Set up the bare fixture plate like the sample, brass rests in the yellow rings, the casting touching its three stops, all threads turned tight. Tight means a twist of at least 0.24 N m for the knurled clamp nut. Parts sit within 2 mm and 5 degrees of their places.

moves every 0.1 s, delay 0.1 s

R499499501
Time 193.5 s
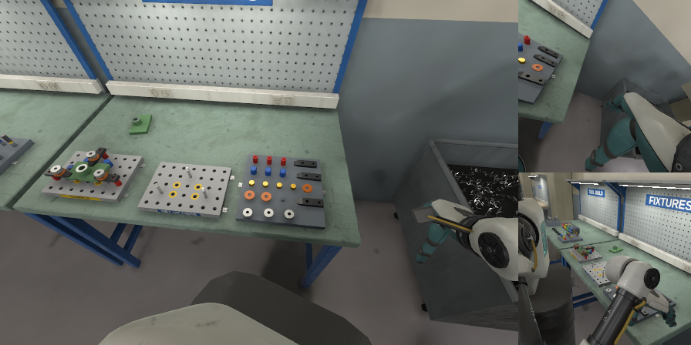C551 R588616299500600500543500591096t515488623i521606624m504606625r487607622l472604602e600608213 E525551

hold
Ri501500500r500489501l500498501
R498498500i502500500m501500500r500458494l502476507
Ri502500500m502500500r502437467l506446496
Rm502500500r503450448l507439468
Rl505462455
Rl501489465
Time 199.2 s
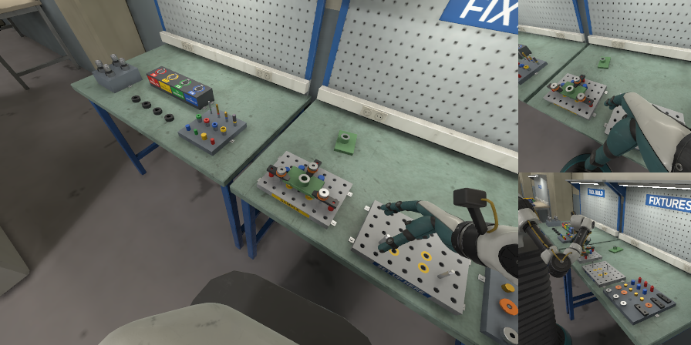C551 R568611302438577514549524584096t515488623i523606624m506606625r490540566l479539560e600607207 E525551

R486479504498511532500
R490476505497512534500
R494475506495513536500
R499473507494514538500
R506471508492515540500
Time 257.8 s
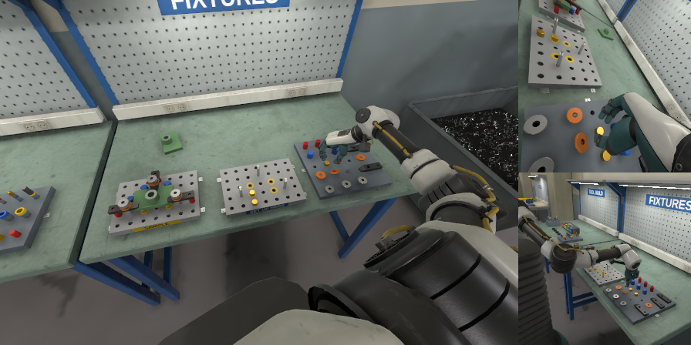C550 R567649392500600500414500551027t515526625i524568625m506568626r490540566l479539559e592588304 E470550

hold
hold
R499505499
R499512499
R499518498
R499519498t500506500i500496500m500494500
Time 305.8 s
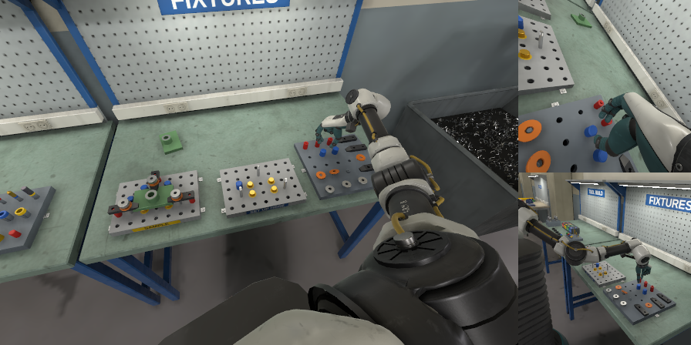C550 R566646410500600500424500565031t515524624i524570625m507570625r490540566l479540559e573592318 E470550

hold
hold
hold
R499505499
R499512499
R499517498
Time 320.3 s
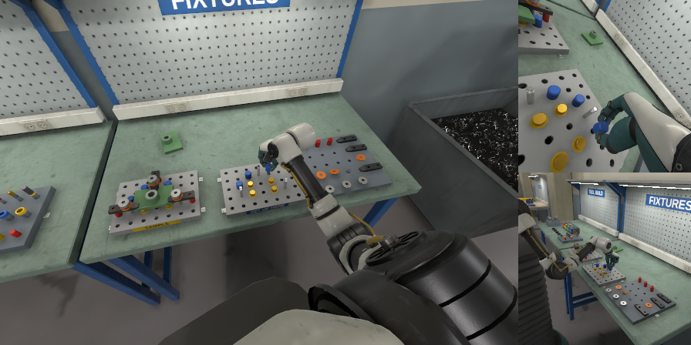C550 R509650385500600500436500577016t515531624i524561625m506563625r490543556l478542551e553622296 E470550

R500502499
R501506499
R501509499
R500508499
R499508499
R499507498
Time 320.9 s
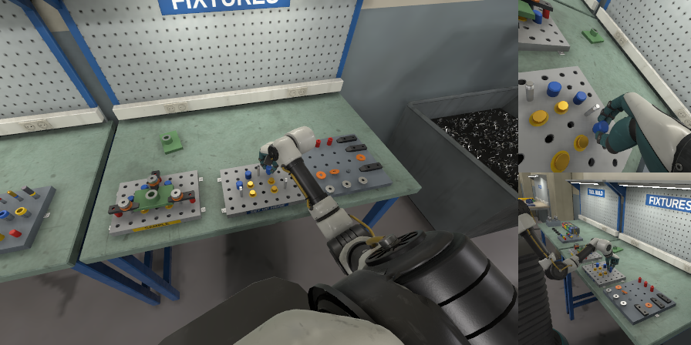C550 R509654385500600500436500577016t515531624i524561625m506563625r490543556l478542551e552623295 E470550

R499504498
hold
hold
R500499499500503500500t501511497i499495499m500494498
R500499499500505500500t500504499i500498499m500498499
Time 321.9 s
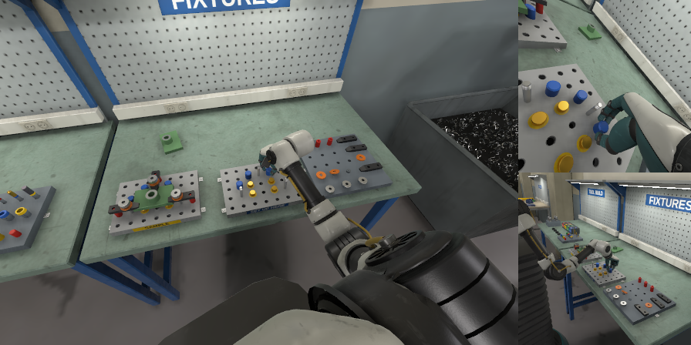C550 R509655385500600500440500580021t515529624i524563625m506565626r490543556l478542551e552623294 E470550

R512463510500499500500i500502500m500502500r500498502l500499502
R524466520i500502500r500499504l500499503
R533475529500498500500r500497505l501498506
R538486534r500499506l500499504
R540492536500499500500
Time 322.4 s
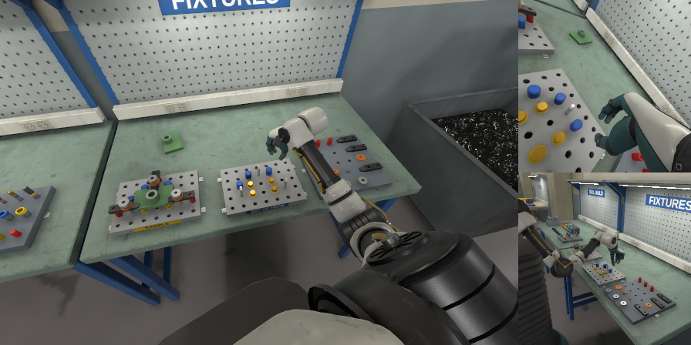C550 R518640393500600500439500579026t515526624i524567625m506568625r490541559l478541554e561615303 E470550

R541496536501499500500r500500504l500500502
R540498536501499500500r500500502
R539500534501499500500r500500502
R536502532500499499500l500500501
R530505526500499499500
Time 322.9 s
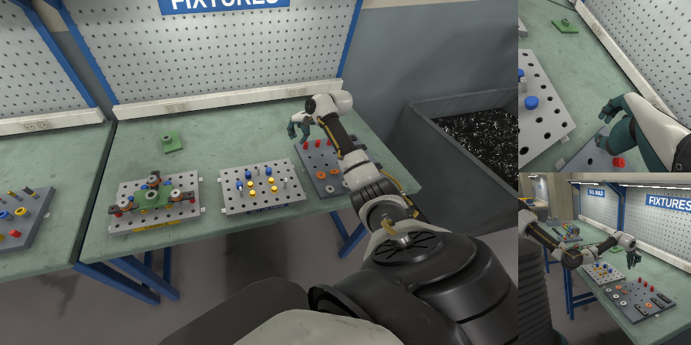C550 R539639412499600500437500578026t515526624i524568625m506568625r490540565l478540558e564602315 E470550

R521508519
R512510510501499500500l501500501
R505510503
R501509498l501499501
R500506498
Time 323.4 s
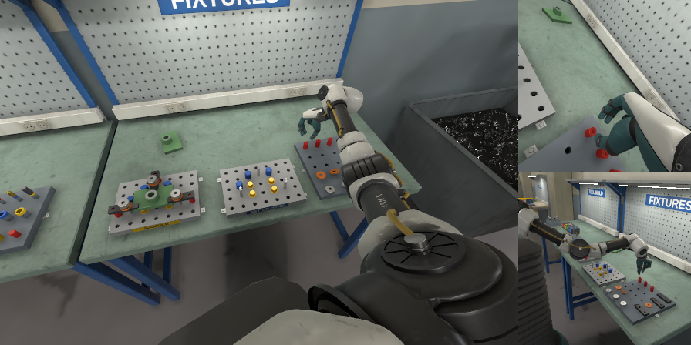C550 R549644420499600500436500577026t515526624i524568625m506568625r490540566l479540559e558594324 E470550

R499503498
hold
R499498498
hold
hold
hold
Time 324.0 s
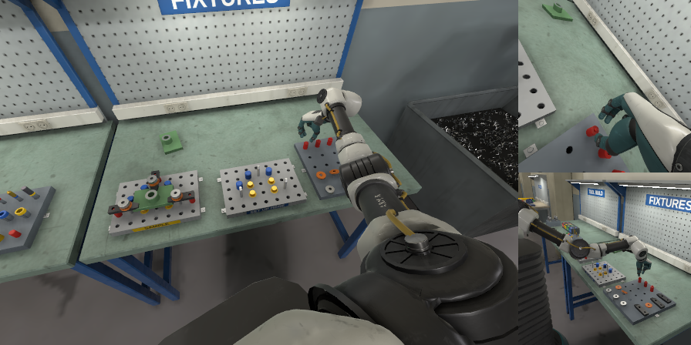C550 R549646421500600500436500577026t515526624i524568625m506568625r490540566l479539560e557594324 E470550

R500504498
R500511498
R500517498
R500518498t500504500i500496500m500495500
R500515498
R499509498t500504500i500495500m500494500
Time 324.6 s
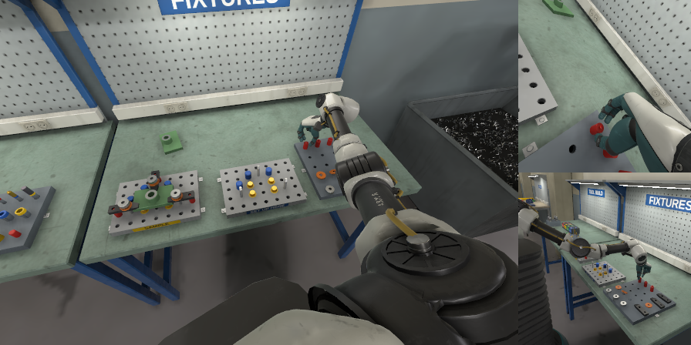C550 R550653421500600500436500577025t515527624i524567625m506567626r490540566l479539560e554593326 E470550

R500504497t500504500i500495500m500494500
Ri500495500m500494500
Rt500501500i500495500m500499499
R499497497t501503499i499499499m500498498
Rt501509497i499497498m500495497r500500498l500500498
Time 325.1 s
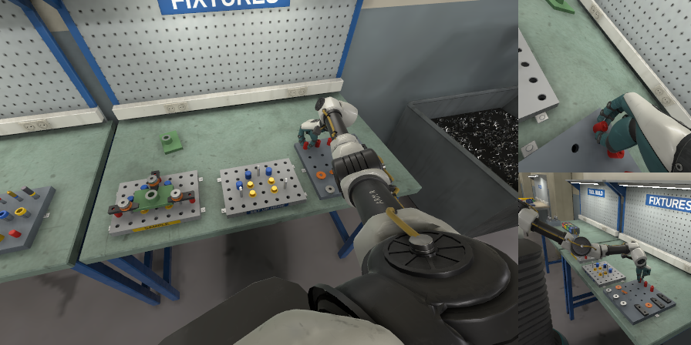C550 R550656421500600500436500577014t515531625i524560626m506560626r490540566l479539560e553592327 E470550

Rt501512496i499496498r500500497l500500497
Rt501511497l501500497
Rr500500497l501501497
Rt501509498r500500497
R500497497r500500497l500500498
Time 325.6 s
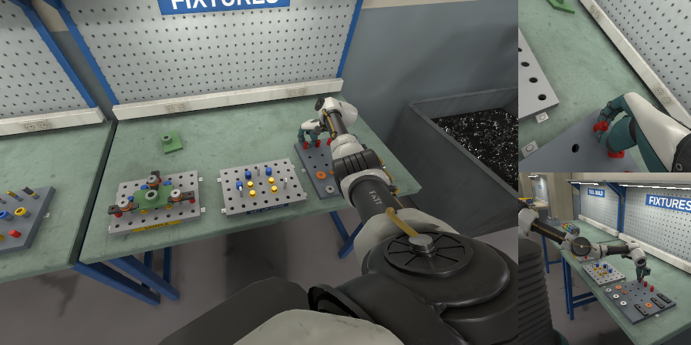C550 R550657421500600500436500577013t515532624i524560625m507560625r490540563l479539556e553593326 E470550

Rr500500497l500500498
hold
R499497497r500501497l500501498
hold
hold
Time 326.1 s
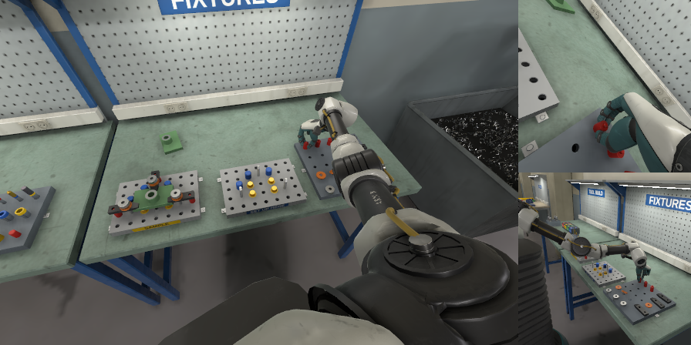C550 R550656421500600500436500577013t515532624i524560625m507560625r491540558l479540553e553593326 E470550

R500490497t500510497r499501499l500501499
R499481497
R497470495500499500500
R492463491500497500500r500501499
R483462483500496500500
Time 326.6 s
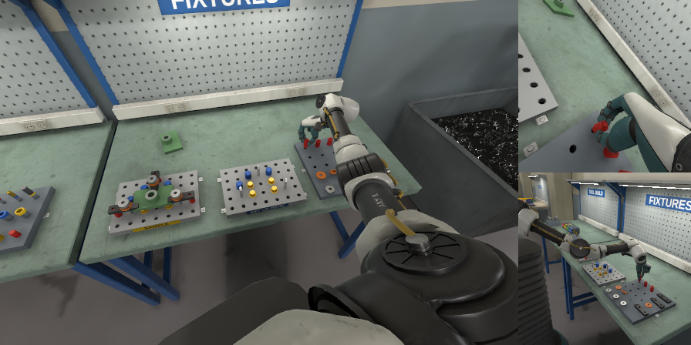C550 R549650420500600500436500577013t515532624i524560625m507560625r490542557l478542551e556595324 E470550

R473466475500495500500t501511496i499494498m499494498r500501499
R465476468500495500500t501513496i498493498m499493498
R458485463500495500500t501514496m499492497
R455493461499495500500
R454497461499495501500m500493497
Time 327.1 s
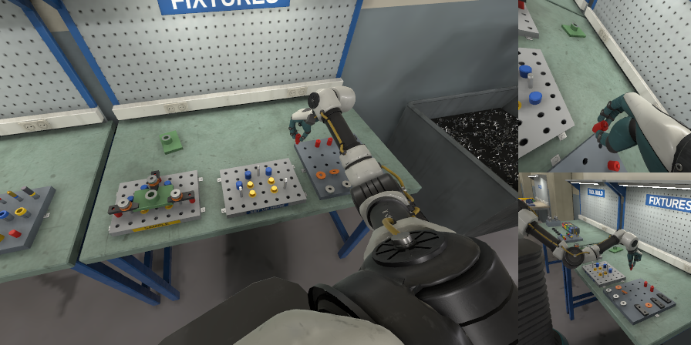C550 R535637408501600501430500571012t515533624i524560625m506559625r490543556l478542551e565603314 E470550

R454498460500494501500
R455499460500494500500
R455498461500495500500
R455499461499495500500
R455499461499495500500
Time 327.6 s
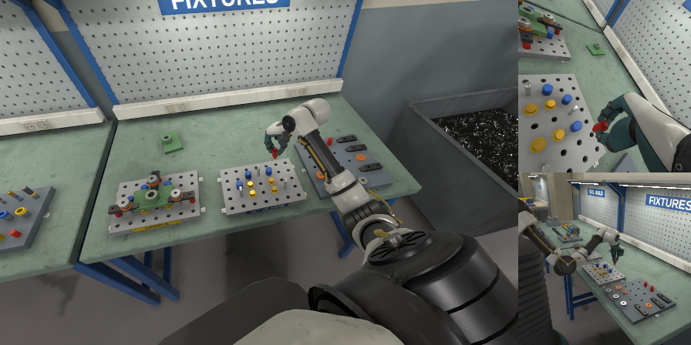C550 R512636389500600501423500564012t515533624i523561625m506559625r490543556l478542551e559614305 E470550

R454499461500494500500
R454498460500494500500
R455499461500494500500t500513496m500494498r500501500
R456504462499495500500
R459509464499495500500
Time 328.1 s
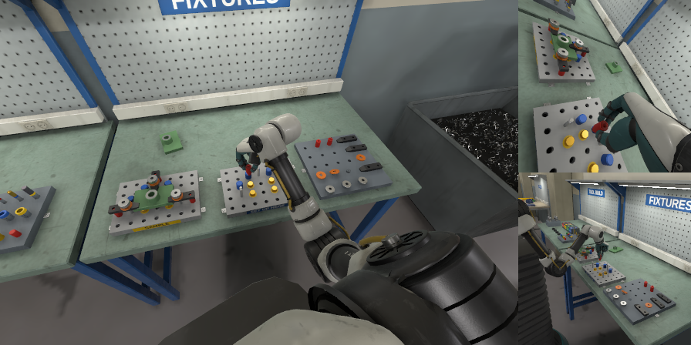C550 R489636369500600501418500557012t515533624i523560625m506559625r490543556l478542551e536626293 E470550

R467515471500496500500t500509498i499495499m500495498
R477520480500496500500
R489520489
R496517495t501509497
R499512499
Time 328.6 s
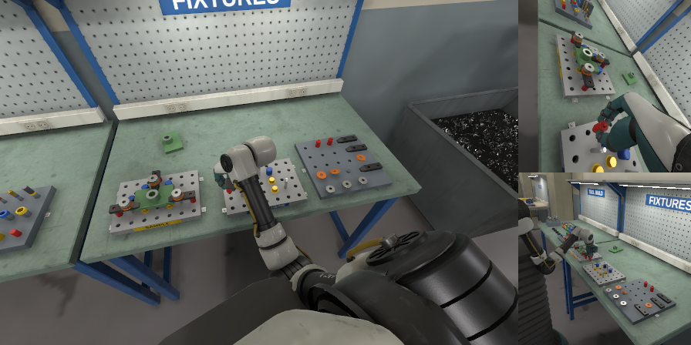C550 R475645357500600500414500551013t514532624i523560626m506559626r490543556l478542551e519629279 E470550

R499509499
R499505499
hold
hold
hold
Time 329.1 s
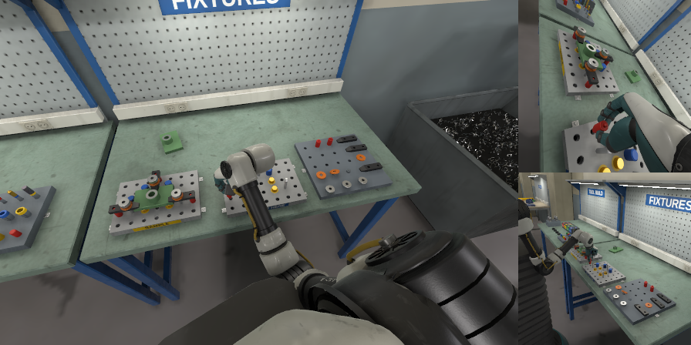C550 R474649357500600500414500551013t514532624i523560626m506559626r490543556l478542551e519630277 E470550

hold
hold
R500499500
R500500501
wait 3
R499502499
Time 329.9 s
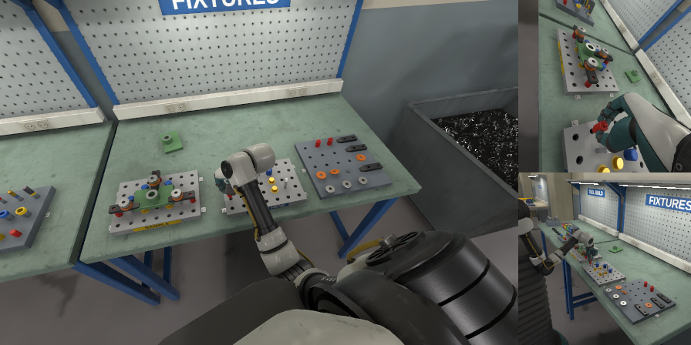C550 R475650357500600500414500551013t514532624i523560626m506559626r490543556l478542551e520630278 E470550

R499506500
R499509500
R499508500
R499508499
R499508499
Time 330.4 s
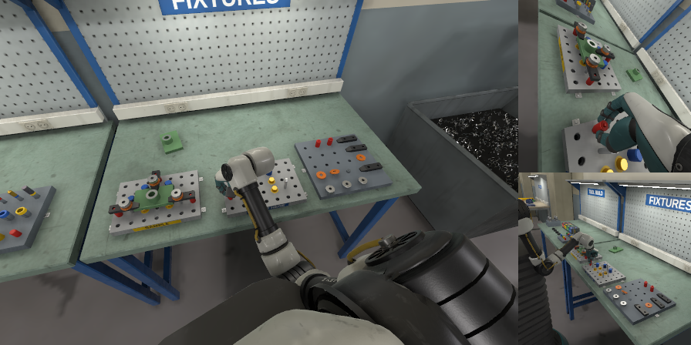C550 R474654358500600500414500551013t514532624i523560626m506559626r490543556l478542551e520630277 E470550

R499505499
hold
Rt501510497i500495498
Rt501512497m499495498
Rt501514496i499494498m499494497
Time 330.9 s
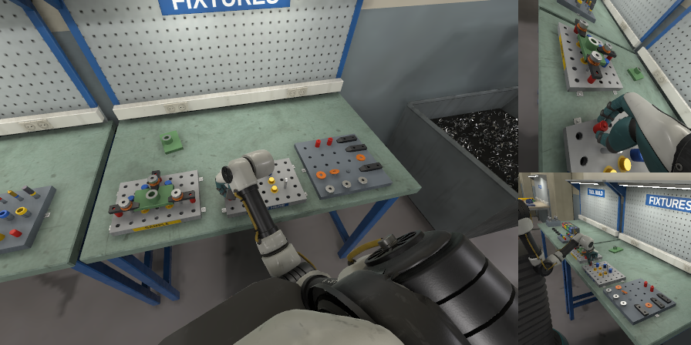C550 R474656358500600500414500551012t514532624i524560625m506559626r490543556l478542551e520630277 E470550

R499499499500501500500t500507498i499497499m500497499
R499499499500504500500t500499500i499500500m501500500
R499498500500505500500t500497500i500502500m501503500
Rt500496500i500505500m500505500
R499493499t501494500i500508500m500509500r500499502l500499501
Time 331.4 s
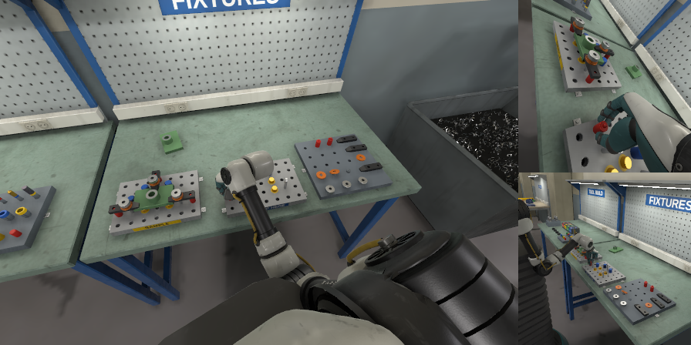C550 R474656358500600500416500555017t514529624i524561625m507561626r490543556l478542551e520630276 E470550

R499485499i500506500m500507500r500500504l500499504
R501474501501501500500t501498500m500504500r500499504l500499503
R504463503501504500500t500501500r500497504l501499505
R514462510500508500500r500497504
R529472521500513500500r500499505l501499504
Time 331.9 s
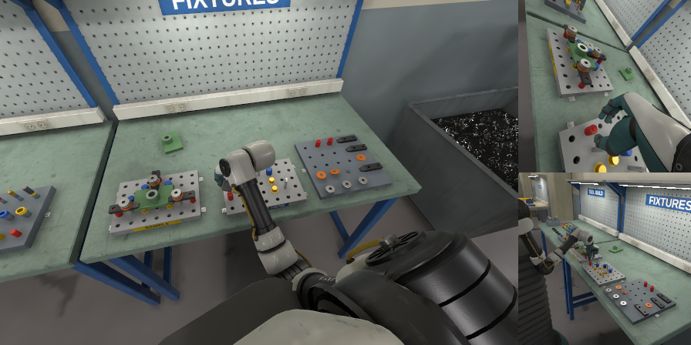C550 R476644359500600501419499558028t515525624i524568625m506568626r490541561l479540556e518629278 E470550

R541484530500517500500l500500502
R545492533500518500500r500500502
R545496534500518500500r500500501l500500501
R544498533500518500500
R544499532500518500500
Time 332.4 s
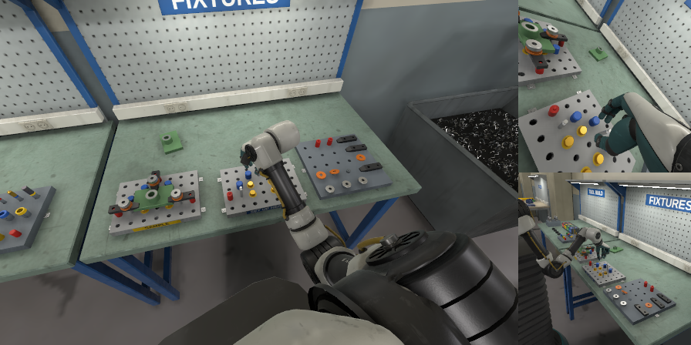C550 R496639374500600500439500579027t515526624i524568625m506568626r490540566l479539559e537627290 E470550

R544499533500518500500
R544498533500518499500
R544498533501518499500
R544498533501518500500
R544498533501518500500
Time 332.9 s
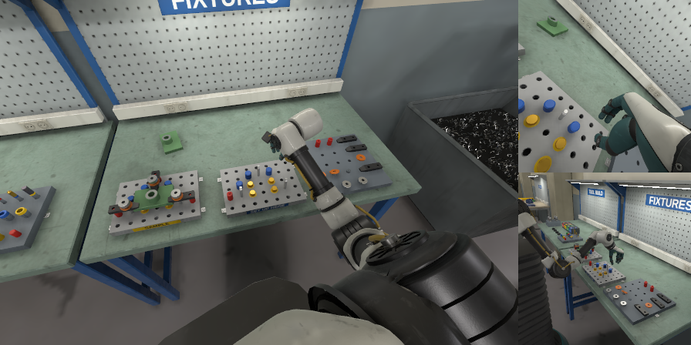C550 R520639392500600500467500594027t515526624i524568625m506568626r490540566l479539560e555620299 E470550

R544498533500518499500
R544499533500518499500
R544498533501518500500
R545498533501518500500
R544499532501518499500
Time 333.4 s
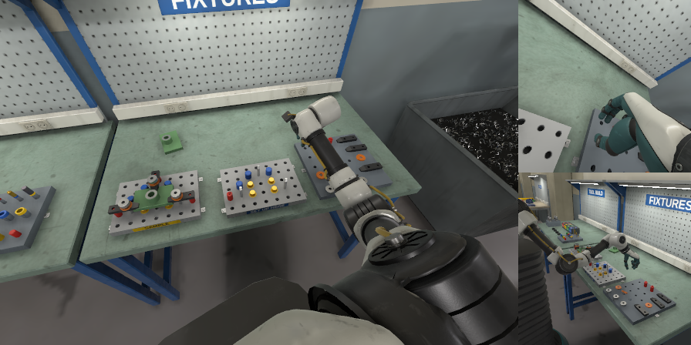C550 R543639409499600500499500600027t515526624i524568625m506568626r490540566l479539560e562611308 E470550

R542500531500517499500
R536502527500515499500
R528506521501512499500
R516510512501508499500
R506511504
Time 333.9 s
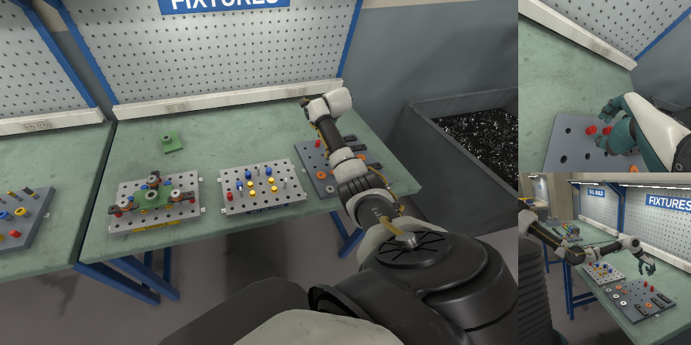C550 R562641423500600499525501597027t515526624i524568625m506568626r490540566l479539560e557602318 E470550

R500510499
R499509497
R499506498
R499502498
hold
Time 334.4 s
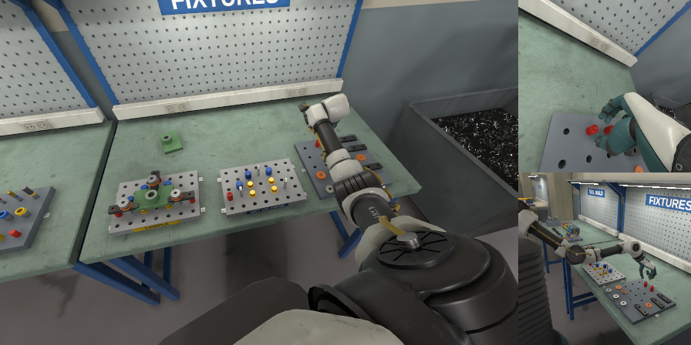C550 R563646424500600500526500596027t515526624i524568625m506568626r490540566l479539560e555602319 E470550

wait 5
R500497498
hold
hold
hold
R499505499
R500512499
R500518499
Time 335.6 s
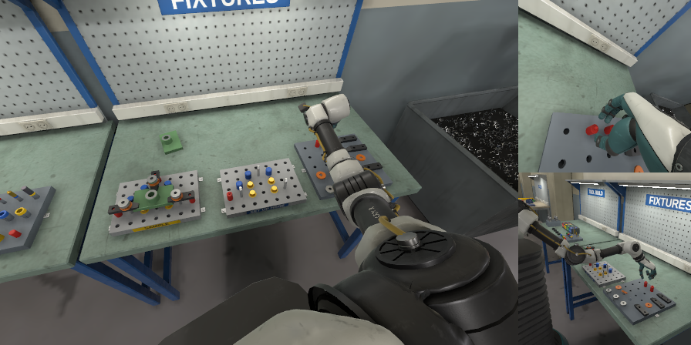C550 R563647424500600500526500596027t515526624i524568625m506568626r490540566l479539560e555603319 E470550

R500517499t500504500i500495500m500494500
R499515499
R499510498t500504500i500495500m500494499
R500504498t500504500i500495500m500494499
Ri500495500m500495500
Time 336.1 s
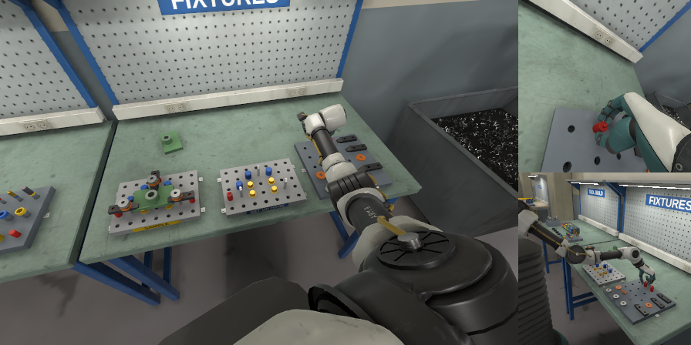C550 R563656424500600500526500597018t515530624i524563625m506563625r490540566l479539560e552603319 E470550

Rt500501500i500495500m500501500
Rt500503499i500499499m500499499
Rt501510497i499497498m500496498r500500498l500500498
Rt501511497i499496498m500494498r500500497l501500497
Rr500500497
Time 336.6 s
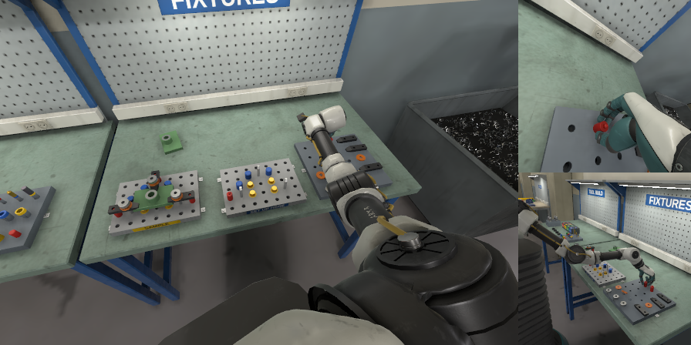C550 R563657424500600500526500596014t515531624i524560625m507561625r490540566l479539559e552603319 E470550

R499494498i499495499r500500497l501501497
R499487498m499495498r500500497
R497479497r500500497l500500498
R493471495r500500497l500500498
R482470490
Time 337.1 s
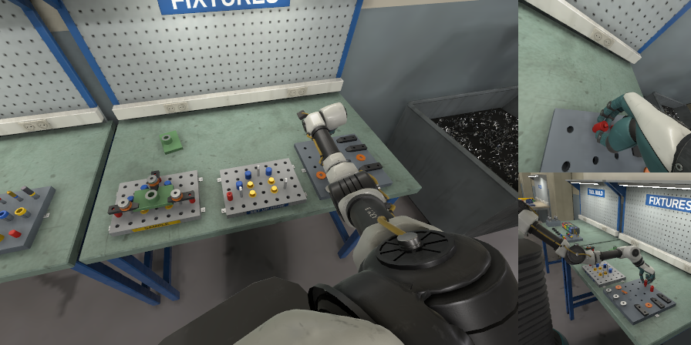C550 R563653423500600500526500596013t515532624i524560625m506560625r490540561l479540555e553603319 E470550

R468472483r500501497l500501498
R456480477t501510497l500501498
R450487475t501512496i499494498m500494497
R450494475t501513496m500493497r499501499l500501499
R449498474t501514496i499493498l500501499
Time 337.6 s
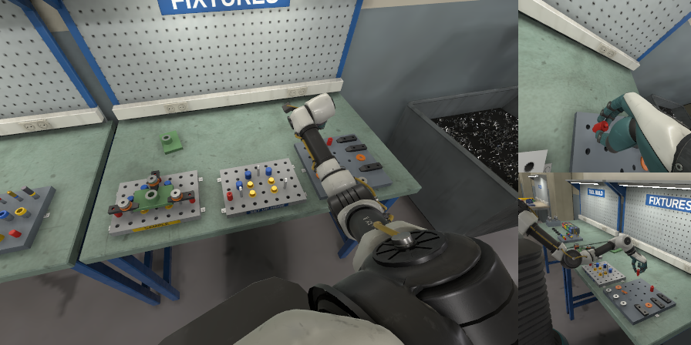C550 R546641416500600500526500596012t515532624i524560625m506560625r491541557l479541552e551610313 E470550

R450498475r499501499
R450498475r500502499
R449499475t501511497i498494498
R449499474t501509497i498496498m500495498
R451500475
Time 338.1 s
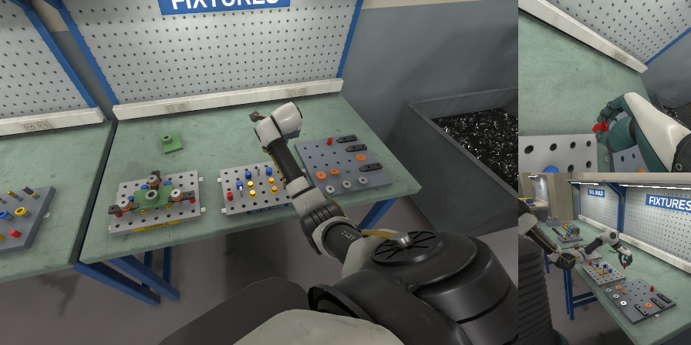C550 R521641404500600500526500596012t515533624i524560625m506560625r490543556l478542551e535618306 E470550

R455502477
R461505480
R470509484
R481511490
R491510495
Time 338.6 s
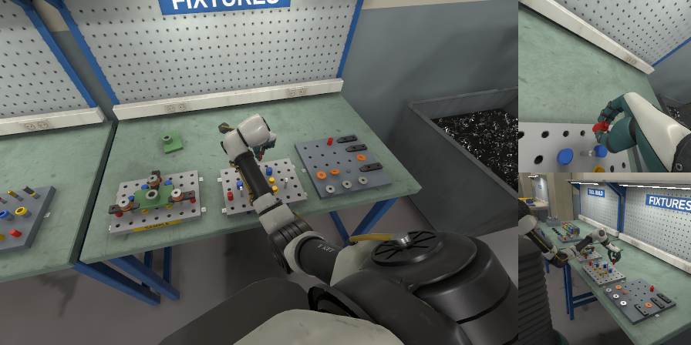C550 R500644394501600500526500596013t515532624i523560625m506560625r490543556l478542551e518621298 E470550

R497509498
R500508498
R500506498
hold
R499499499
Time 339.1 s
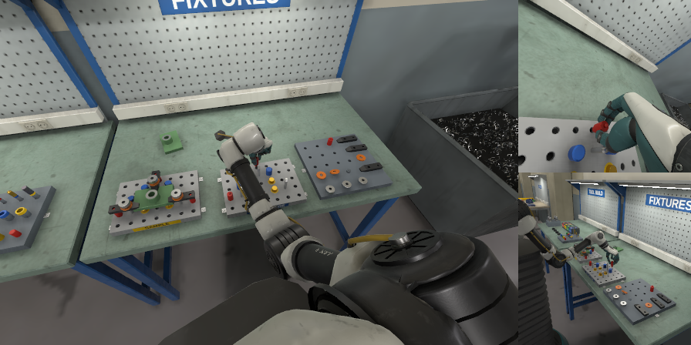C550 R497649392500600500526500596013t515532624i523560625m506560625r490543556l478542551e516622295 E470550

hold
Rt500509498i500495499
R500499499
R501502499
R502506500
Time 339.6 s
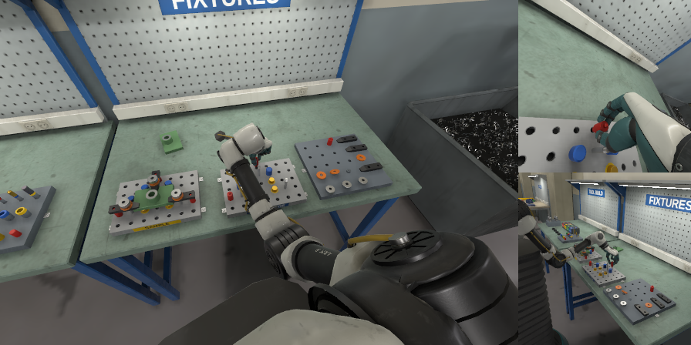C550 R497650393500600500526500596013t515532624i524560625m506560625r490543556l478542551e516622296 E470550

R501508500
R500507500
R499508499
R499507498
R500504498
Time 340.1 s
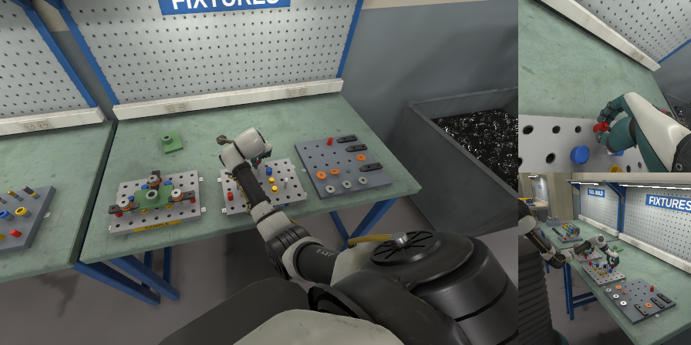C550 R497655393500600500526500596013t515532624i524560625m506560625r490543556l478542551e517623295 E470550

hold
R500499499
hold
hold
R500499499500503500500t500505499i499498499m500497499
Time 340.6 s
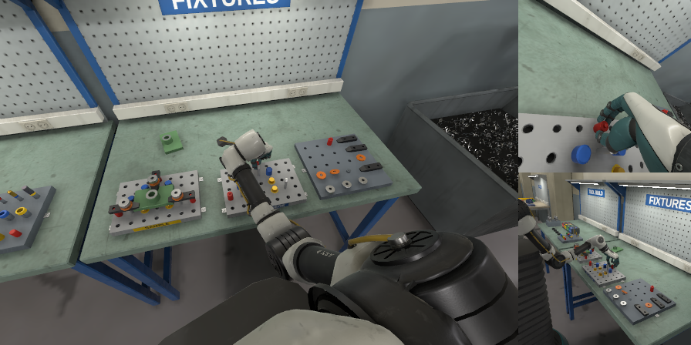C550 R498656393500600500526500596013t515532624i524560625m506560625r490543556l478542551e517623295 E470550

R500498499500505500500t501500500i500499500m500499500
R499497499500504500500t500498500i500502500m500502500
R499496499t500496500i500504500m500504500
R500488498t500494500i500508500m500507500r500499502l500499501
R502479499t500496500m500506500r500497503l501498505
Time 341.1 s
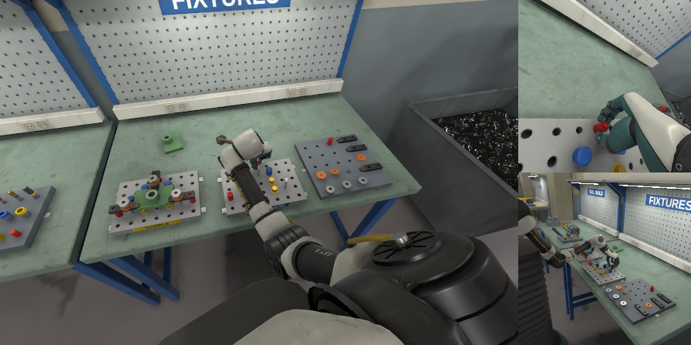C550 R498655393500600499531500595019t515529624i524563625m506563625r490543556l478542551e516622295 E470550

R509467503i500504500r500499505l500499503
R520461508r500499503l501498504
R535466515r500501504l501498503
R546477519500499500500r500501504l501498503
R552488521r500501503l500500502
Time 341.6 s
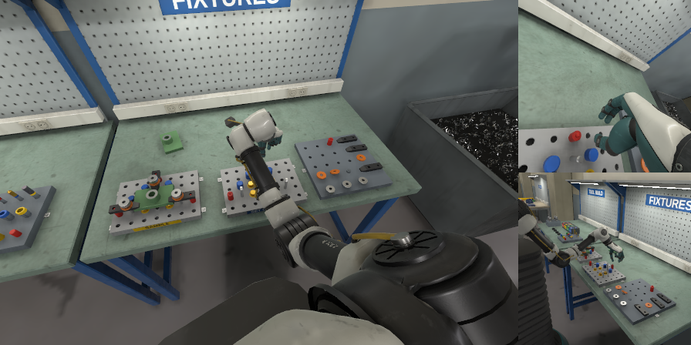C550 R508640398500600500531500595028t515525624i524568625m506568625r490541562l479539557e522620301 E470550

R555493522500499500500r500500502
R554497522500499500500l500500501
R553498522r500499501l500500501
R553498522501499500500
R554498522r500499501
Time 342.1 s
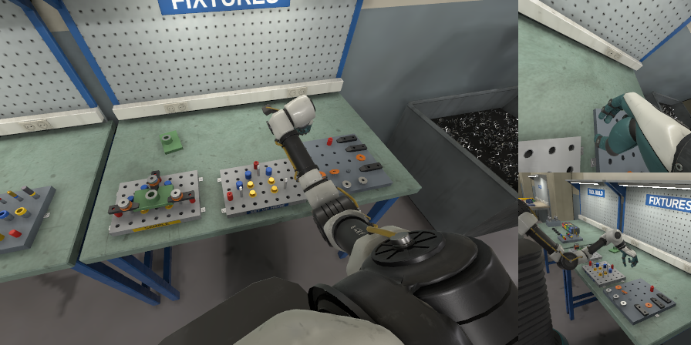C550 R536639409500600499529501596028t515525624i524568625m506568625r490541565l478539559e544614310 E470550

R554498522500499500500
R554498522500499499500
R552499522
R550501520501499500500
R544503517
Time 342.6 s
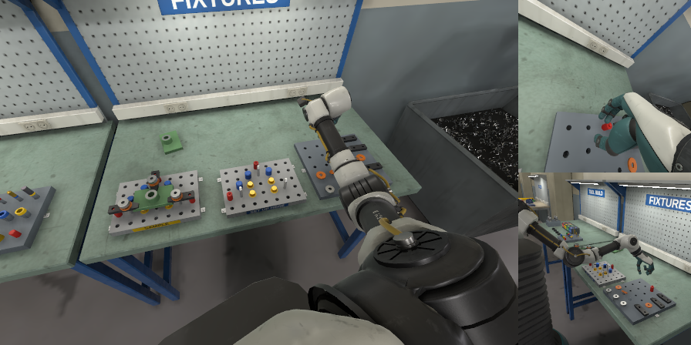C550 R563639421500600499527501596028t515525624i524568625m506568625r490540566l478539559e558604317 E470550

R534506513
R520509508
R509510503
R502510499
R499508498
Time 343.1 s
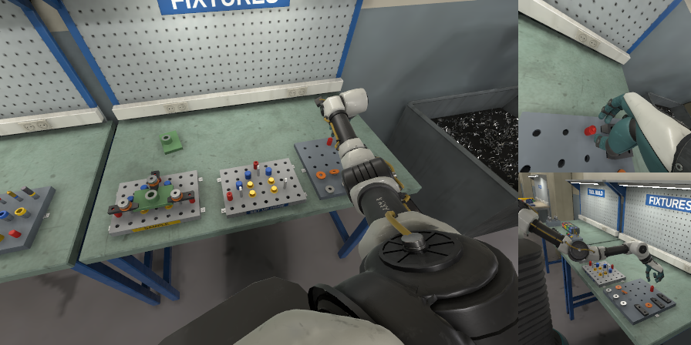C550 R576644426500600499527501596028t515525624i524568625m506568625r490540566l478539559e559596323 E470550

R499504498
R499500498
hold
hold
hold
R499504498
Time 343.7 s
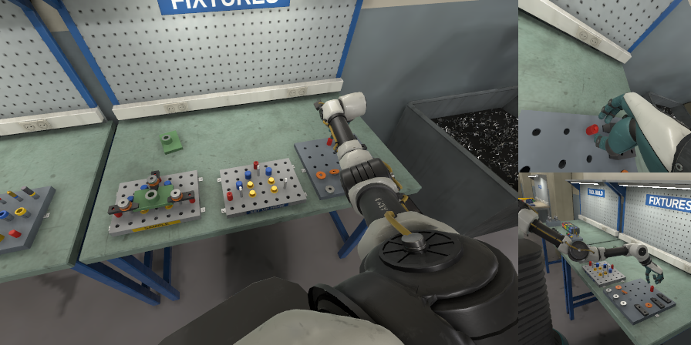C550 R576646426500600500527500596028t515525624i524568625m506568625r490540566l478539559e558596323 E470550

R499512499
R499517499
R500517499t500505500i500495500m500495500
R500515498
R499510498t500505500i500495500m500495500
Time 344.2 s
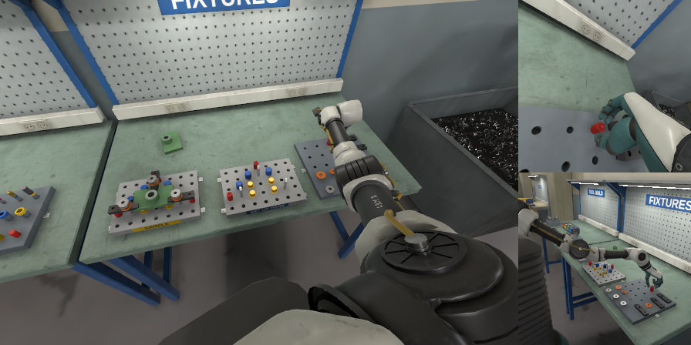C550 R576654427500600499527501596023t515528624i524566625m506565625r490540566l478539559e555595324 E470550

Rt500504500i500495500m500495500
R499499497t500504500i500495500m500495500
Rt500499500i500495500m500499500
R500498497t500499500m500501500
Rt501507498i499498499m500496498
